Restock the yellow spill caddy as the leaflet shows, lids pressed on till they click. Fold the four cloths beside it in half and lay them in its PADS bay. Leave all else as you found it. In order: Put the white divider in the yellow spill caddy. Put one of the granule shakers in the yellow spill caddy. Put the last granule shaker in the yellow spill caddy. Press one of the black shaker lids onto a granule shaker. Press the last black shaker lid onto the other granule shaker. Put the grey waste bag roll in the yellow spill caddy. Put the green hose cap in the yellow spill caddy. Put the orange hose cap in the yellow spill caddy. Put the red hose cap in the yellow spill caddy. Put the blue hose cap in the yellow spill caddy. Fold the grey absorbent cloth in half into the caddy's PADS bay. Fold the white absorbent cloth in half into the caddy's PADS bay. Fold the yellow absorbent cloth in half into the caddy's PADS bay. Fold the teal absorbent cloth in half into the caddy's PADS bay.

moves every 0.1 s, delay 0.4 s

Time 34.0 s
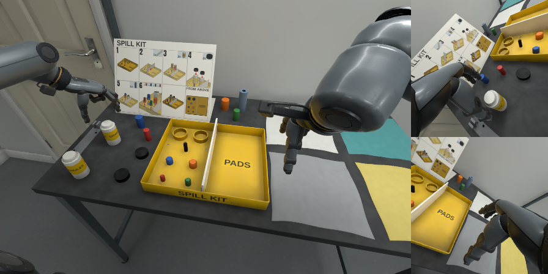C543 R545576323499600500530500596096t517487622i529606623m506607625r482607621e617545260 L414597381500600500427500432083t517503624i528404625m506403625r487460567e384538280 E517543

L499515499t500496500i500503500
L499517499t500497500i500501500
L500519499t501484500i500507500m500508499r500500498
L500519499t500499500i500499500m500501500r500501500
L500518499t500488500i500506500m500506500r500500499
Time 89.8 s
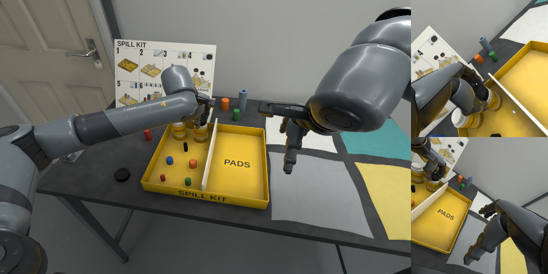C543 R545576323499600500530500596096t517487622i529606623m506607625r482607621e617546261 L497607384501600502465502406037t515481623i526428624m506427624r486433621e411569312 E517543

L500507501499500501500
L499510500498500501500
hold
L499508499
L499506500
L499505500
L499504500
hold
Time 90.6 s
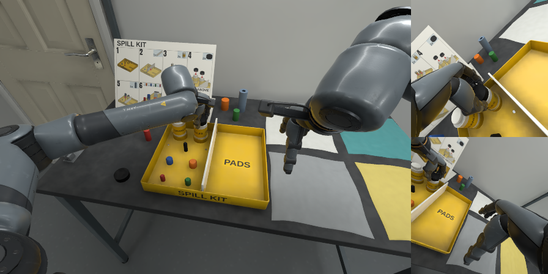C543 R545576323499600500530500596096t517487622i529606623m506607625r482607621e617545260 L497607383501600502465502406037t515481623i526428624m506427624r486433621e411568312 E517543

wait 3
L499503499
L499500499
L499499500
L500497500
hold
hold
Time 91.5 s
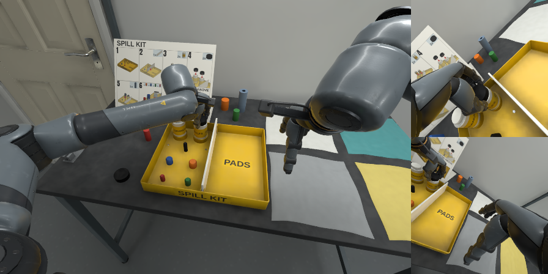C543 R545576323499600500530500596096t517487622i529606623m506607625r482607621e617545260 L497606383500600501465501406037t515481623i526428624m506427624r486433621e411568312 E517543

hold
Lt502474494
hold
hold
hold
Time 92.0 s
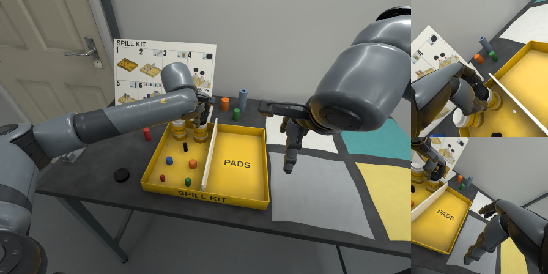C543 R545576323499600500530500596096t517487622i529606624m506607625r482607621e617545260 L497606383500600501465501406037t516481623i526428624m506426624r486433621e411568312 E517543

L500501499t504475494
L500502499
Lt504476494i499514497m500509498
hold
hold
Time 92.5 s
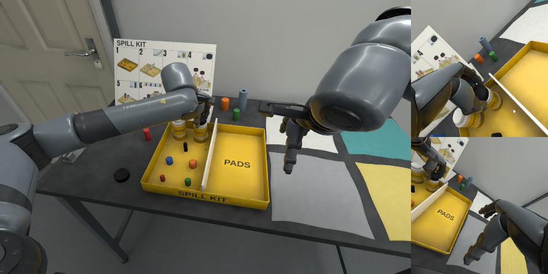C543 R545576323499600500530500596096t517487622i529606623m506607625r482607621e617545260 L497606383500600501465501406037t514481623i526428624m506426624r486433621e411568312 E517543

hold
hold
L499501499
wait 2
Lt502482496i499511498m500507498
Lt501494499i500504499m500503499
Lt500501500i500499500m500499500r500499500
Lt500501500i500499500m500499500r500498500
Lt500502500i500498500m500498500r500497500
Lt500502500i500498500m500498500r500497500
Lt500506500i500495500m500495500r499493500
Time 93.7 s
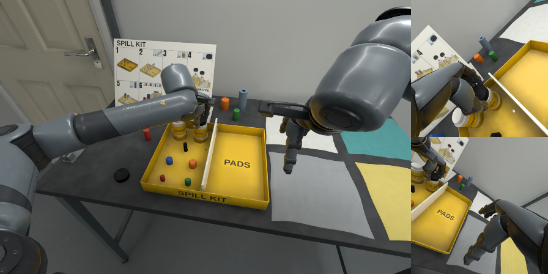C543 R545576323499600500530500596096t517487622i529606623m506607625r482607621e617545260 L497606383500600501465501406039t515481623i526427624m506425624r486433621e411568311 E517543

Lt501510500i501489500m500489500r499484500
Lt501508500i501491500m500492500r499486500
Lt501504500i500495500m500496500
Lt501501500
Lr500499500
hold
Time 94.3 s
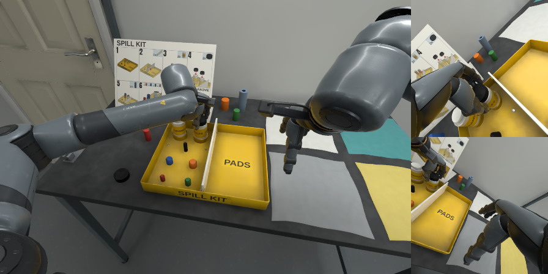C543 R545576323499600500530500596096t517487622i529606623m506607625r482607621e617545260 L496607383500600500465500406052t515488624i527420625m506418624r485424621e411568311 E517543

hold
L500490500
L500479499
L497473498
L492473495500502500500
L483482489500506500500
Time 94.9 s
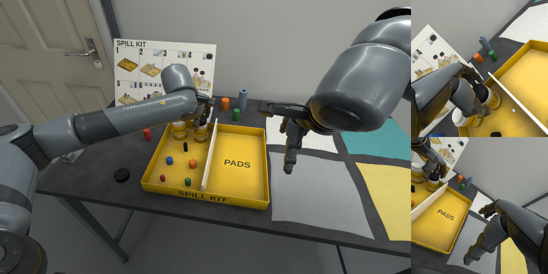C543 R545576323499600500530500596096t517487622i529606623m506607625r482607621e617545260 L497606383500600500465500406061t517492623i527415625m506414624r484415621e411568311 E517543

L474494483499509500500
L468500480499510500500
L466502479500510500500e467479469
L467502479500510500500e469472467
L468502479500510500500
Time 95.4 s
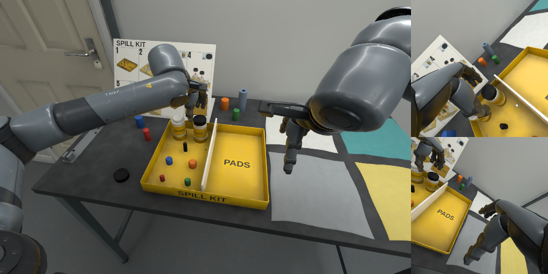C543 R545576323499600500530500596096t517487622i529606623m506607625r482607621e617545260 L491594379500600500460500408061t517492623i527415625m506414624r484415621e406563310 E517543

L468502479499511500500
L467502479499511500500
L467503479500510500500
L469503478500510500500
L469504478499510501500
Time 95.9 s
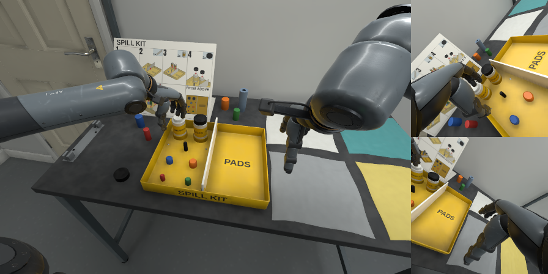C543 R545576323499600500530500596096t517487622i529606623m506607625r482607621e617545260 L473595368500600500443500418061t517492623i527415625m506414624r484415621e389549292 E517543

L469506479499510501500
L471509479500508500500
L472513478500507500500
L472516477499507500500
L473517476499508500500
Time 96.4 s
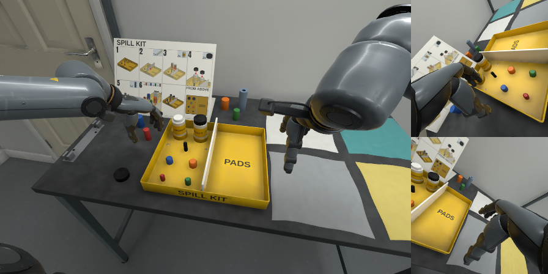C543 R545576323499600500530500596096t517487622i529606623m506607625r482607621e617545260 L455597356500600500428500431061t517492623i527415625m506414624r484415621e388520273 E517543

L475518478499508500500
L479521482499507501500
L486528489
L494533495
L498528499
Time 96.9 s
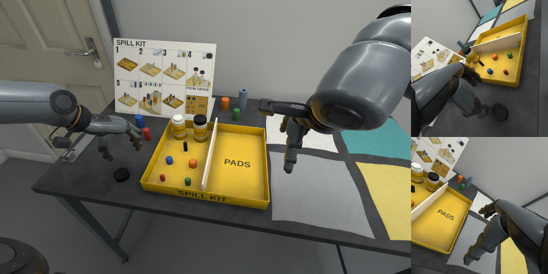C543 R545576323499600500530500596096t517487622i529606623m506607625r482607621e617545260 L440605343501600500419501442061t517492623i527415625m506414624r484415621e390512261 E517543

L500518501
L500508500
hold
L500500499
hold
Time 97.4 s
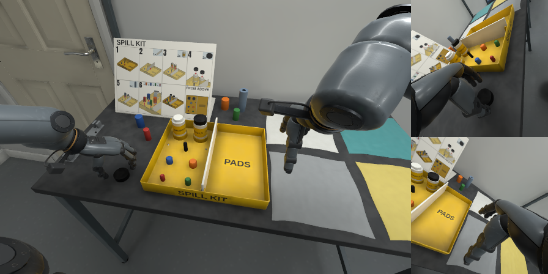C543 R545576323499600500530500596096t517487622i529606623m506607625r482607621e617545260 L435620339500600499416500446061t517492623i527415625m506414624r484415621e388515263 E517543

hold
L500501500
L499503500
L499504500
L499504501
L499504501
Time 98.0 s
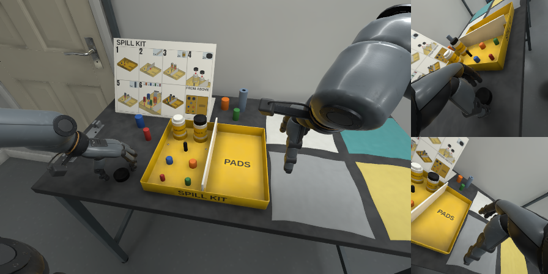C543 R545576323499600500530500596096t517487622i529606623m506607625r482607621e617545260 L435621339500600500416499446061t517492623i527415625m506414624r484415621e388516264 E517543

L499504500
L499503500
L500503500
L500503500
L500502500
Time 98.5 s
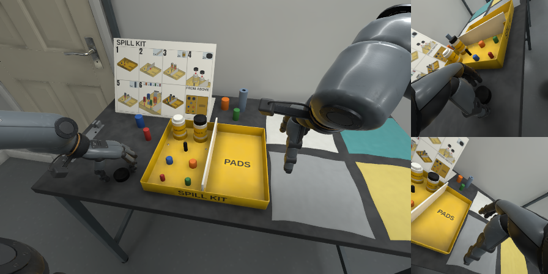C543 R545576323499600500530500596096t517487622i529606623m506607625r482607621e617545260 L434623339500600500416499446061t517492623i527415625m506414624r484415621e388517266 E517543

L500502500
L500502500
L500503500
L500503500
L500500500
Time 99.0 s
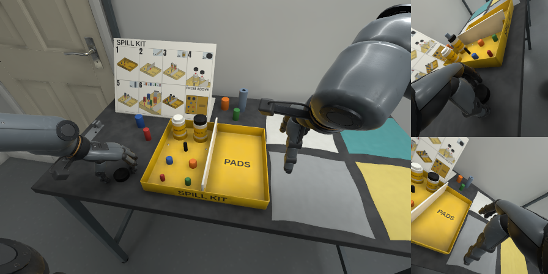C543 R545576323499600500530500596096t517487622i529606623m506607625r482607621e617545260 L434625339500600500416499446061t517492623i527415625m506414624r484415621e387518266 E517543

hold
L500500500
hold
hold
hold
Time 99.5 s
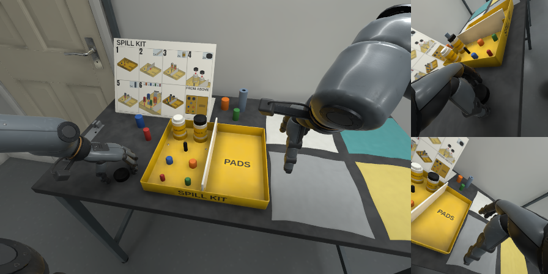C543 R545576323499600500530500596096t517487622i529606623m506607625r482607621e617545260 L434625339500600500416500446061t517492623i527415625m506415624r484415621e387519267 E517543

hold
L500499500
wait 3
Lt500494500i499506500m500506500r501506500
Lt500489500i499511500m500511500r501510500
Lt500495500i500502500m500501500r500505500
Lt501500500i500501500m500501500
Lt500497500i500503500m500504500r500503500
Lm500505500
Lm500504500
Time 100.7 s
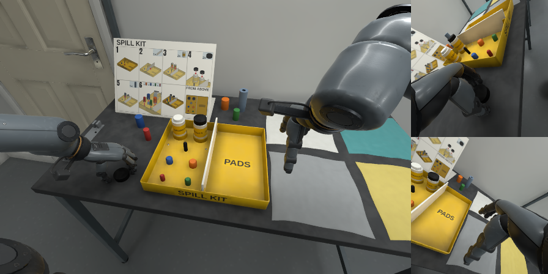C543 R545576323499600500530500596096t517487622i529606623m506607625r482607621e617545260 L434625339500600500416499446051t517487624i527420625m506420625r484420621e387519267 E517543

Lt500494499i500503499r500505500
Lt501488498i500506499m500503499
Lt502482496i499509498m500505498
Lt501484497
Li499510499m500507499r500502500
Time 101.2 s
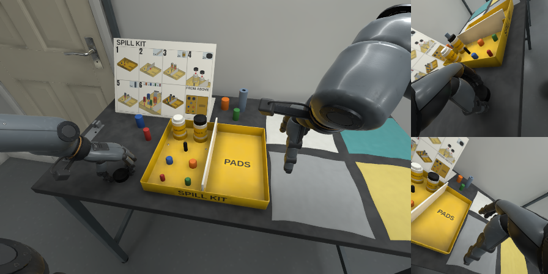C543 R545576323499600500530500596096t517487622i529606623m506607625r482607621e617545260 L434625339500600500416499446042t517483624i526425625m506424625r485425621e387519267 E517543

Lt501487498i499509499
Lt502488498
Lt502492499i500505499m500504499
Lt502490499i500506499m500505499
Lt501489499
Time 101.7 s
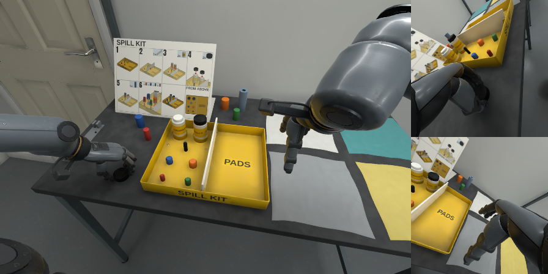C543 R545576323499600500530500596096t517487622i529606623m506607625r482607621e617545260 L434625339500600500416499446039t516480623i526426625m506424624r485430621e387519267 E517543

Lt501488498
hold
hold
L500491500
L500482499
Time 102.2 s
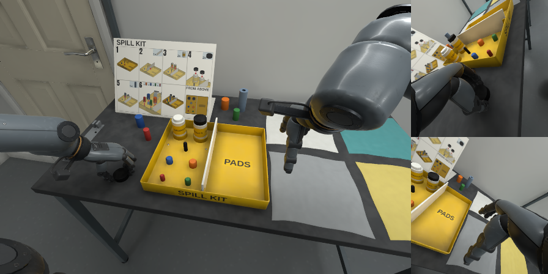C543 R545576323499600500530500596096t517487622i529606623m506607625r482607621e617545260 L434625339500600500416499446039t517481624i526426625m506424625r485431621e387519267 E517543

L500474499
L501470500
L503469502500499499500
L506473506500498499500
L511480513500494500500
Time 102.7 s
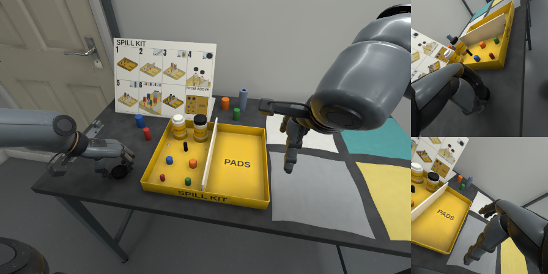C543 R545576323499600500530500596096t517487622i529606623m506607625r482607621e617545260 L434620339500600500416499446039t517481623i526426625m506424625r485431621e388517264 E517543

L516487520500490500500
L521490523500489500500
L522490523500489500500t501487498i499507499m500506499
L522490523500489500500t501486497i499508498m500506498
L521490523501489499500t501484497i499509498m500507498
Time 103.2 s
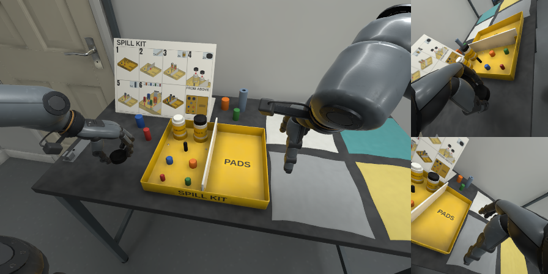C543 R545576323499600500530500596096t517487622i529606623m506607625r482607621e617545260 L438606343500600500420500440039t517481623i526426625m506424625r485431621e390512260 E517543

L521490524501488499500t501483496i499510498
L522490524500488499500
L522490523500489499500
L519490524501489500500t502486498i499508499
L518492525501489500500t502488498i500507499m500506499
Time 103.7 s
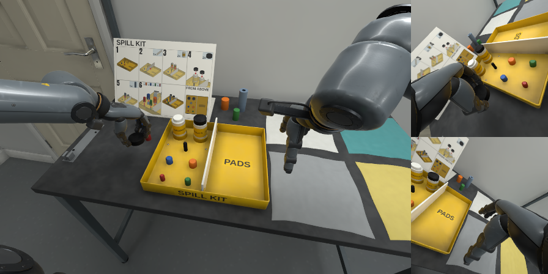C543 R545576323499600500530500596096t517487622i529606623m506607625r482607621e617545260 L449600356500600500434500425039t516481623i526427624m506425625r485431621e391513269 E517543

L520495525501490500500t502486498i499508499
L523498523501493500500t502483497m500507498
L524500523500494500500i499509498
L524500523500494500500t502486497i499508498m500506498
L523501522501494500500t502484497i499509498m500507498
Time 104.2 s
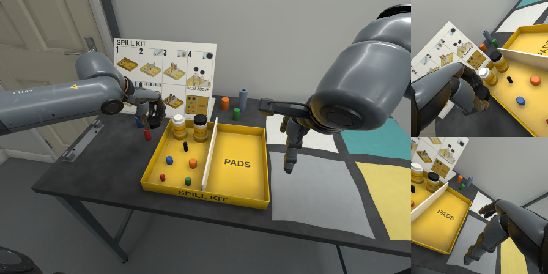C543 R545576323499600500530500596096t517487622i529606624m506607625r482607621e618545260 L461595370500600500452500413039t516481623i526427624m506425625r485431621e385542282 E517543

L519505520501495500500t502483496
L516508516500496500500t502483497
L509511509
L502511502t501489498i500506499m500505499
L499507499501500500500
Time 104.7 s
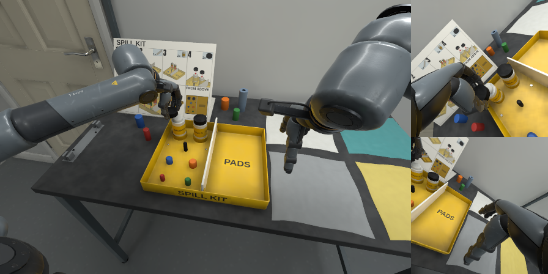C543 R545576323499600500530500596096t517487622i529606623m506607625r482607621e617545260 L473596382500600500462500407038t517480623i526427624m506425624r485431621e395561299 E517543

hold
hold
hold
hold
hold
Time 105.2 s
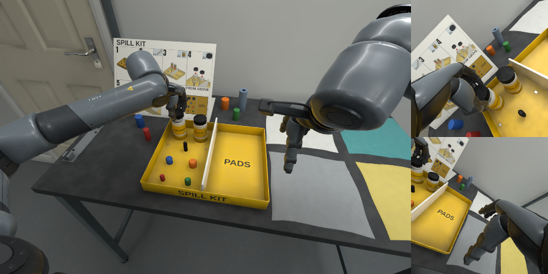C543 R545576323499600500530500596096t517487622i529606624m506607625r482607621e617545260 L477600386500600500465500406039t516481623i526426624m506424624r485431621e400566304 E517543

L501500500
L502501500
L502502500
L501503500
L500503500
L499503500
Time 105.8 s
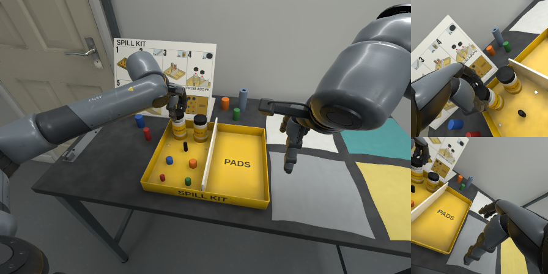C543 R545576323499600500530500596096t517487622i529606623m506607625r482607621e617545260 L477601386500600500465500406039t516481623i526426624m506424624r485431621e400566303 E517543

L500503500
L500502500
L500502499
L500503499
L500503500
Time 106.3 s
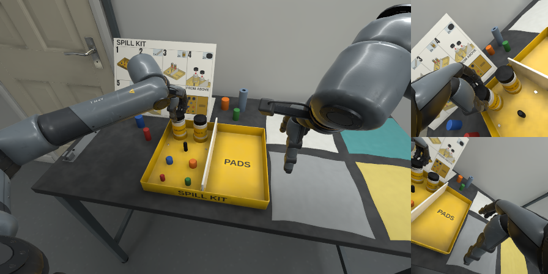C543 R545576323499600500530500596096t517487622i529606623m506607625r482607621e617545260 L477602386500600500465500406039t516481623i526426624m506424624r485431621e400567303 E517543

L500502500
L500502500
L500503500
L500503500
L500503500
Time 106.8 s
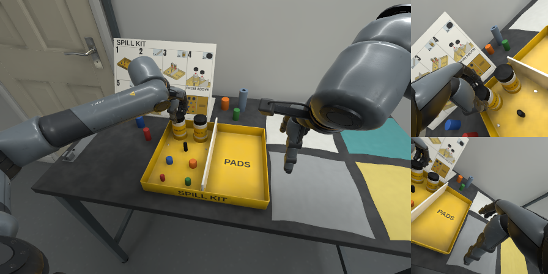C543 R545576323499600500530500596096t517487622i529606623m506607625r482607621e617545260 L477604386500600500465500406039t516481623i526426624m506424624r485431621e400567303 E517543

L500504500t502486498i500507499m500506499
L500500500t502484498i499508499
Lt503483497i499509499m500507499
Lm500507498
hold
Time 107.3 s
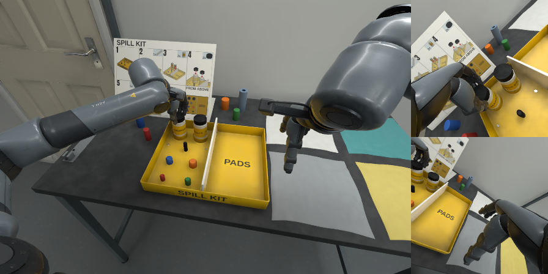C543 R545576323499600500530500596096t517487622i529606623m506607625r482607621e617545260 L477604386500600501465501406039t516481623i526427624m506425624r485431621e400568303 E517543

Lt502483496
hold
hold
Lt502478495i499513497m500509498
Lt502476494i499514497
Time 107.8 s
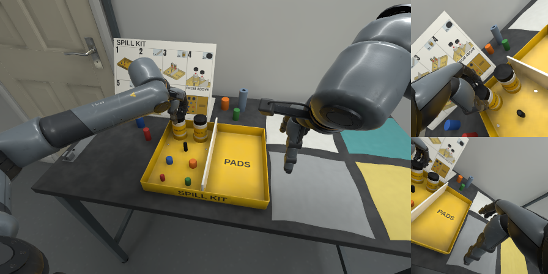C543 R545576323499600500530500596096t517487622i529606623m506607625r482607621e617545260 L477604386500600501465501406038t517480624i526426625m506425624r485431621e400568303 E517543

Lt502475493i499515496m500511497r500502500
hold
hold
L500501500
L500503500
L500506500
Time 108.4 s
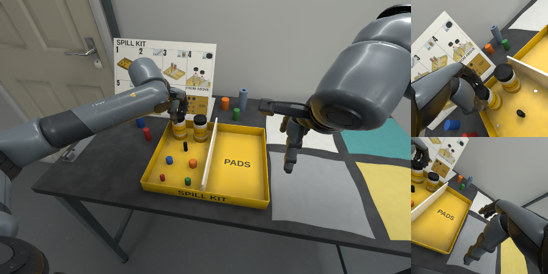C543 R545576323499600500530500596096t517487622i529606623m506607625r482607621e617545260 L477604386500600500465500406037t517479623i526427625m506425624r485431621e400568303 E517543

L500509500
L500511500
L499513500
L499514500
L499515500
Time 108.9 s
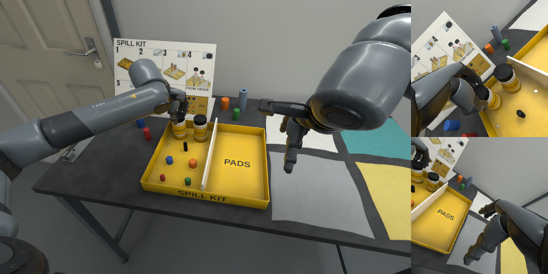C543 R545576323499600500530500596096t517487622i529606623m506607625r482607621e617545260 L477605386500600501465501406037t516480623i526427624m506425624r486433621e400568304 E517543

L499515500t503474493i499514497m500509498
hold
L499516500
L499516500
L499516500
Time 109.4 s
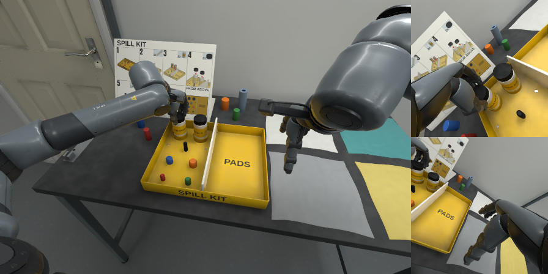C543 R545576323499600500530500596096t517487622i529606623m506607625r482607621e617545261 L477605387501600502465502406037t516480623i526428624m506425623r486433621e400569304 E517543

L499515500
L499516500
hold
L499516500
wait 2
L499506502499500500500
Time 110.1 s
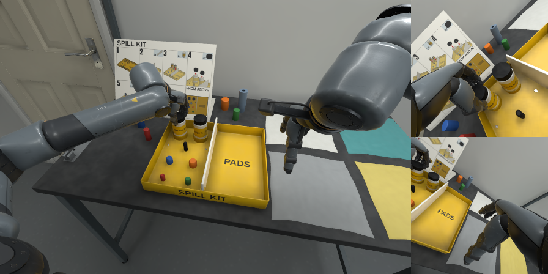C543 R545576323499600501530500596096t517487622i529606623m506607625r482607621e617545261 L477606387501600502465503406037t515480623i526428624m506425623r486433621e400569304 E517543

L499509501498500500500
L499509500
L499506499
L499504500
L499501500
L499499500
L499497500499500501500
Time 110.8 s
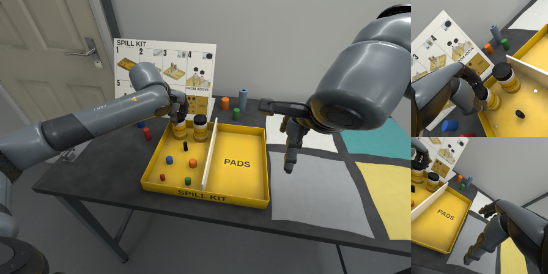C543 R545576323499600500530500596096t517487622i529606623m506607625r482607621e617545260 L477606386501600502465502406037t515479623i526428624m506424624r486433621e400569303 E517543

hold
L500497500
L500498499
hold
hold
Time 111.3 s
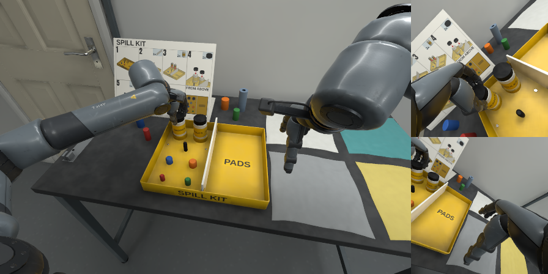C543 R545576323499600500530500596096t517487622i529606623m506607625r482607621e617545260 L477605386500600501465500406037t515479623i526428624m506424624r486433621e400568303 E517543

hold
L500501500
L500502499
hold
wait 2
Lt502487498i499507499m500506499
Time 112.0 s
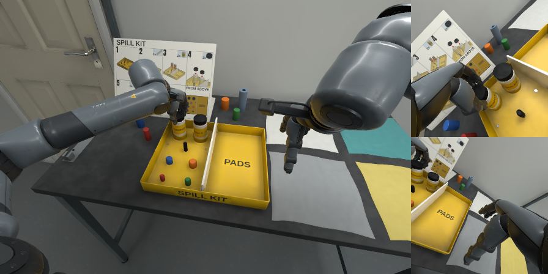C543 R545576323499600500530500596096t517487622i529606623m506607625r482607621e617545260 L477605386500600501465501406037t515479623i526428624m506424624r486433621e401568303 E517543

L500500500t499500500i500501500m500501500
Lt500501500i500499500m500499500r500499500
Lt500501500i500498500m500498500r500498500
Lt500501500i500498500m500498500r500497500
Lt500502500i500497500m500497500r500496500
Lt501510500i501491500m500492500r499487500
Li501490500m500492500r499487500
Li501493500m500495500r499488500
Lt501503500m500499500
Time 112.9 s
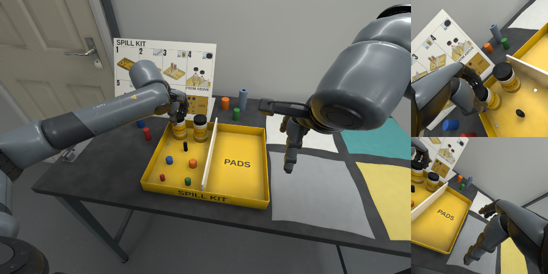C543 R545576323499600500530500596096t517487622i529606623m506607625r482607621e617545260 L477606386500600500465500406043t515482623i526425624m506421624r485430621e401569303 E517543

Lm500501500
hold
hold
hold
L500491499t500494500i499505500m500505500r500505500
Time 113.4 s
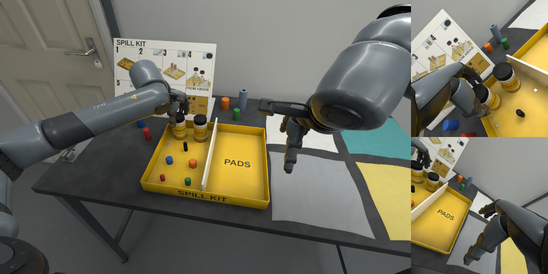C543 R545576323499600500530500596096t517487622i529606623m506607625r482607621e617545260 L477606386500600500465500406061t516492623i527415624m506414624r484415621e401569303 E517543

L499481499
L498475500t500494500i499505500m500505500r500505500
L495474499i500502500m500501500r500503500
L486479498500504500500t501489499i500506500m500503500
L476489497500509500500t500498500i500501500m500501500
L469496497500511500500t501490499i499507500m500504500
L466498497500511500500t500505500i500498500m500501500
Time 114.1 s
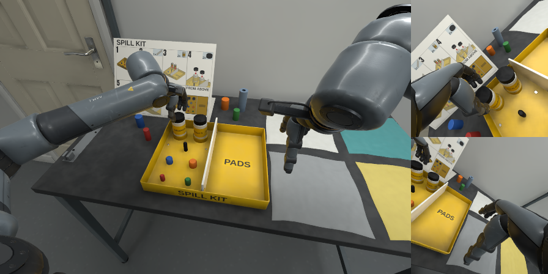C543 R545576323499600500530500596096t517487622i529606623m506607625r482607621e617545260 L477599386500600500465500406051t517487623i527420624m506419624r484419621e400566304 E517543

L465499497500511500500
L466500497500512500500m500499500
L466500497500512500500e488483483
L467499497500511500500e491483485
L475499498499508500500
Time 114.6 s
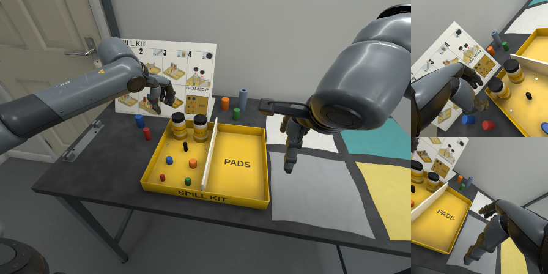C543 R545576323499600500530500596096t517487622i529606623m506607625r482607621e617545260 L464593385500600501451500413038t517479623i526426625m506423624r485421621e393559296 E517543

L484500499499505500500
L492500499
hold
hold
hold
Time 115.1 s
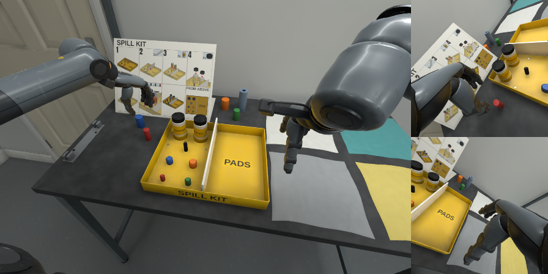C543 R545576323499600500530500596096t517487622i529606623m506607625r482607621e617545260 L446593383501600500435501424047t517485623i526422625m506422624r485421621e387551287 E517543

hold
L502500500500501500500 B500500501
R499500500 B501500503
R498500501 L502500499 B502500505
R497500502500499500500 L502500499 B503500508
R496500502 L503500498500501500500 B504500510
